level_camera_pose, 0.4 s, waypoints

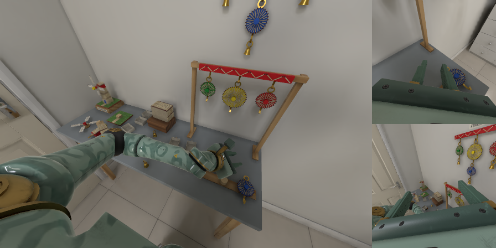R 213 -80 114, -54 8 84, 83 -9 55, 110. L 199 437 275, 79 50 36, 28 23 -93, 34. Base. Head 24 42. Camera 585, 0 67 74, 100 0 0
R553480279446508584583491555110 L550609319579550536528523407034 B500500500 E500500

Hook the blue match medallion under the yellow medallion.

L560626303561579507511501401034
